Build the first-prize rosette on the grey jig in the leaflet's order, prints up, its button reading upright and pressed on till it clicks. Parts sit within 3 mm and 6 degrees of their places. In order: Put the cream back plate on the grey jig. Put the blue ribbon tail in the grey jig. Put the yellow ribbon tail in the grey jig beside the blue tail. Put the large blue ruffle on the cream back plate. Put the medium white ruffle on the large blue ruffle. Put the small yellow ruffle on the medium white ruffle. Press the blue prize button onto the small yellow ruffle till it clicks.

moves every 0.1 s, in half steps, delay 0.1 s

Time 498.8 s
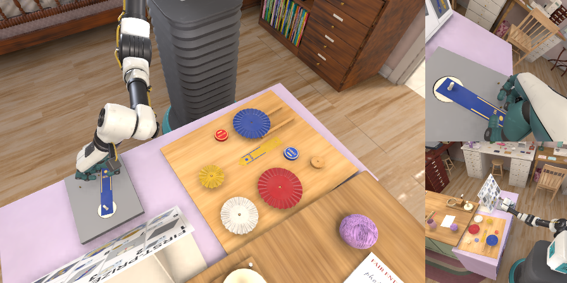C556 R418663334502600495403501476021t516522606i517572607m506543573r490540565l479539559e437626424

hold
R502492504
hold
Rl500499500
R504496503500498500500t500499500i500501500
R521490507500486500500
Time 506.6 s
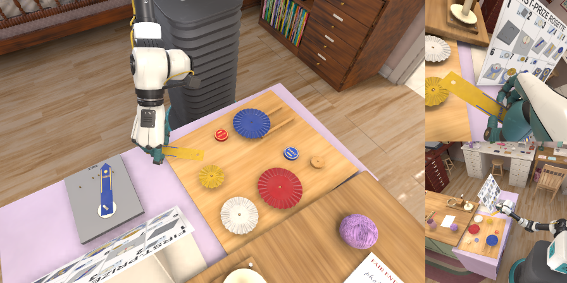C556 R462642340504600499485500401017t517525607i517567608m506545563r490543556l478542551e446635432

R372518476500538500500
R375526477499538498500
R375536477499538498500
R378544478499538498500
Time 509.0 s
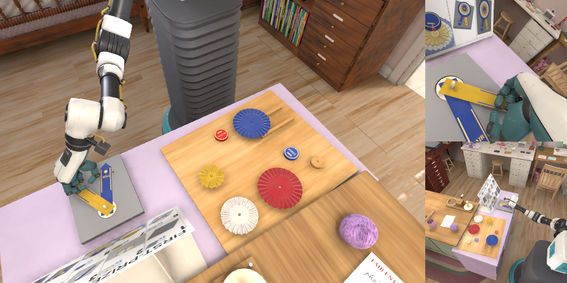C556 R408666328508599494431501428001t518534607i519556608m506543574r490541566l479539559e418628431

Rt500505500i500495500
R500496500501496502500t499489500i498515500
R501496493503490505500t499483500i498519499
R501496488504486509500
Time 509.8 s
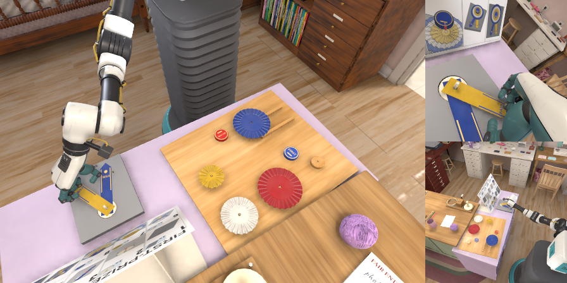C556 R408666325501600500441500419025t516519607i516574607m506543575r490541566l479539560e422625426

R501496488505484511500
R503496492504488507500
R501496497502494504500
hold
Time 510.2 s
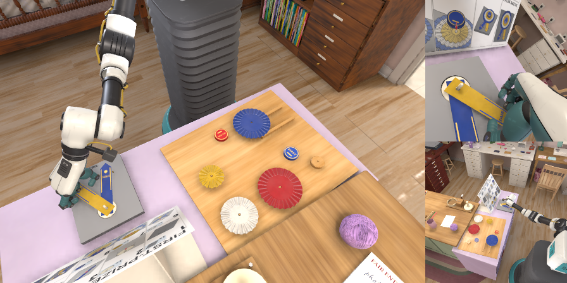C556 R408666323496600503448500414025t516519607i516574607m506543575r490541566l479539560e425623424

hold
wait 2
R500498504
R500506504
R500516504
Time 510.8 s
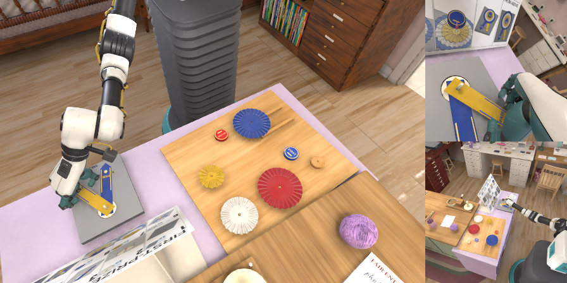C556 R407667323496600502448500414025t516519607i516574607m506543575r490541566l479539560e425623424

R500516504
R500512504
hold
R502500504
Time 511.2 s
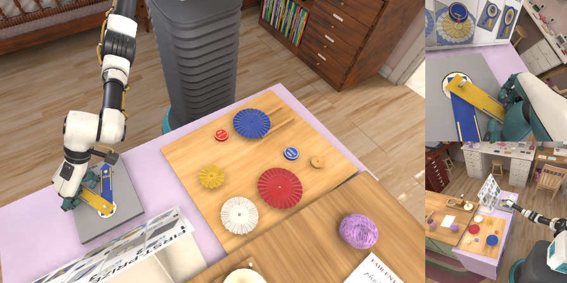C556 R407670323496600503448500414025t516519607i516574607m506543575r490541566l479539560e426624424

hold
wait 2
Rt501505499i501495500
hold
hold
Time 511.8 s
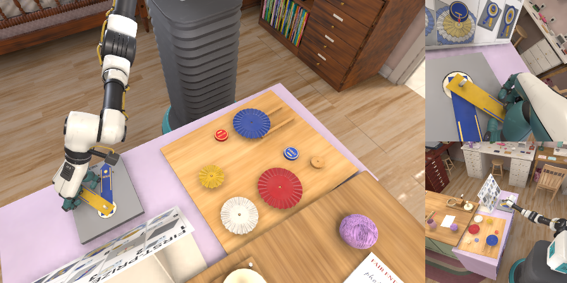C556 R407670323496600502448500414020t517522606i517571607m506543575r490541566l479539560e426624424

Ri500495500
Rt500502500
Ri500495500
Rt499499500i500499500
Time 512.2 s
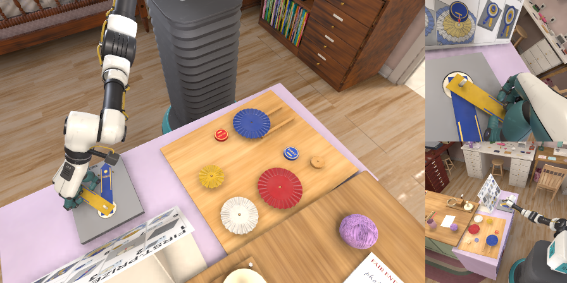C556 R407670323496600502448500414016t517524606i517567608m506543575r490541566l479539560e426624424

Rt500502499i501497498m500500498r500500499l500500499
R502494504m500500497r500500497l500500498
R502488504501502502500t501504499i501496498m500500497l501500497
R501488502t500503499i500496499m500500497r500500497
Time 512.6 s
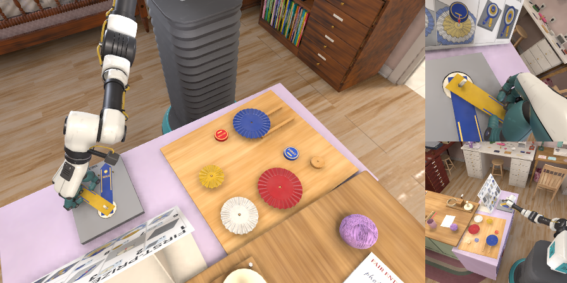C556 R407670323496600503448500415015t517525606i518567607m506544572r490541564l479539558e426624424

R501490502i500495499m500500497r500500497l501501498
Rr500501498
hold
hold
R504496507498504501500
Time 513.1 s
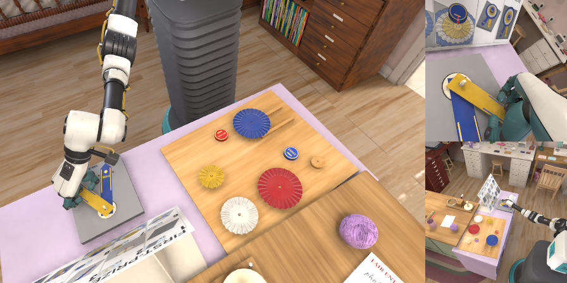C556 R407669323495600503448500415015t517526606i517567608m506544569r490541561l479540556e426623424

R505496511498508501500
R507496514500514500500m500500499r500500499l500500499
R507494514500518500500
R509496513500518500500
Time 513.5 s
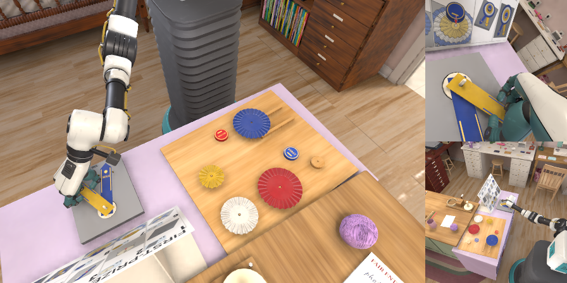C556 R408669324495600503442500419015t517526606i517567608m506544569r490541561l479540555e427625424

R511496513500518500500
R510496511500518500500
R510496511500518500500
R504496509500512500500
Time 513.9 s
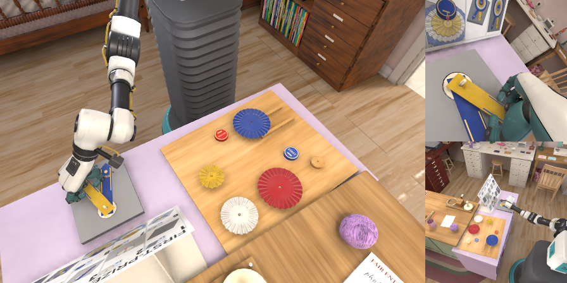C556 R410669326496600503433500426015t517526606i517567608m506544568r490541561l479540555e429625424

R503496505
R500498504496500497500
R500502504495500494500
R499502503495500494500
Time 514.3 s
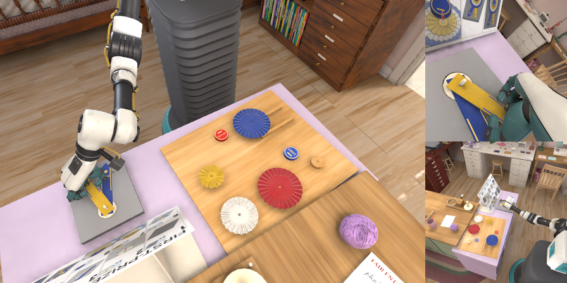C556 R411669327497600503429500429015t517526606i517567608m506544568r490541561l479540555e430625424

R501502502496500495500
R501500502496500497500
R500498504
hold
